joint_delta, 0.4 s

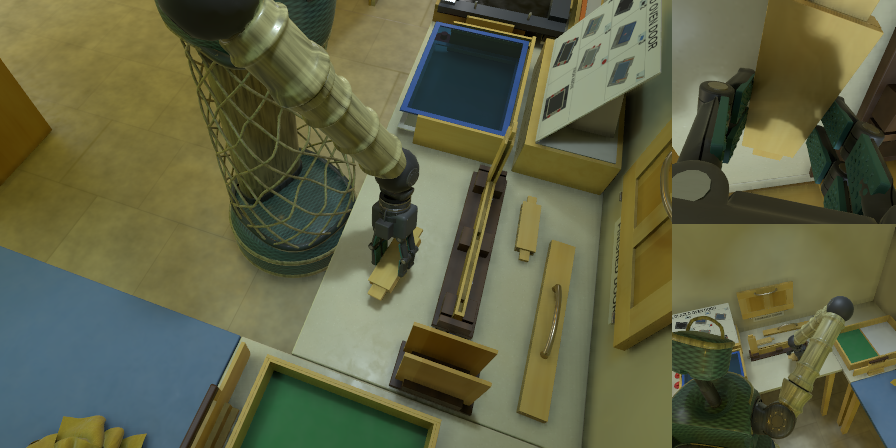R joints 121 26 21 116 72 41 -8, 696 -261 77, 26 -20 -94, 96 17 23, 54. Torso joints 797. Camera 952 -695 1003, -37 38 -85, 71 70 0

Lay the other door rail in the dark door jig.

R483642585501344459761490
